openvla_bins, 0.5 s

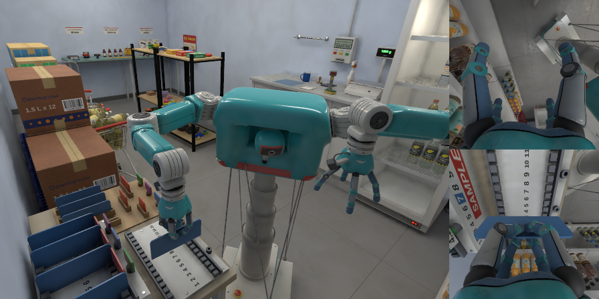R -130 226 701, -2 89 45, 99 6 -8, 3, tips 0 -8 121, 8 0 122, 0 8 122, -8 0 122. L 321 113 681, -3 89 45, -96 -16 24, 126, tips 0 73 123, 73 0 123, 0 -73 123, -73 0 123. Base. Camera 1485, 3 -89 -45

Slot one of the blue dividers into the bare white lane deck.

155 173 116 128 128 128 0 128 128 128 128 128 128 128 128 128 128 128 128 128 128 128 128 128 128 255 128 128 128 128 128 128 128 128 128 128 128 128 128 128 128
